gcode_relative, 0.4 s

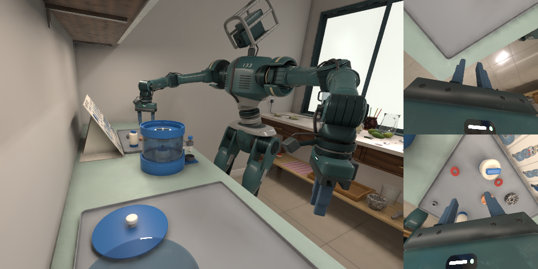R 502 -306 131, 0 0 -100, 72 -69 0, 61. L 482 614 152, 0 0 -100, -82 -57 0, 25. Base. Camera 920 743 407, -59 -75 -28, -79 60 6

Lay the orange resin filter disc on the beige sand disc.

T1 G91 G1 X-9.8 Y-64.9 Z-48.6 A0.2 B0.2 C-1.1 S61.3
